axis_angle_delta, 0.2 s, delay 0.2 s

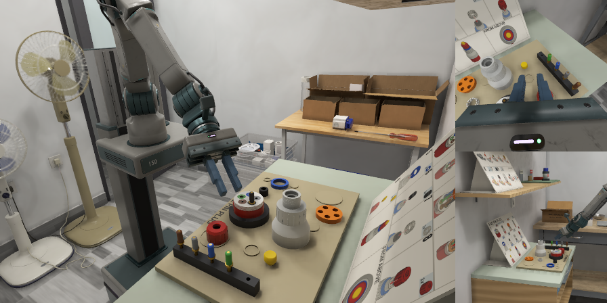R 661 -207 129, 73 -31 -61, -38 -92 1, 21. Camera 980 -554 394, -63 68 -38, 75 66 -6

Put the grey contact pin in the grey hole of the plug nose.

position: -0.1 -9.0 -2.3; rotation: 0.08 0.11 -0.99 8.3; gripper: 2.4
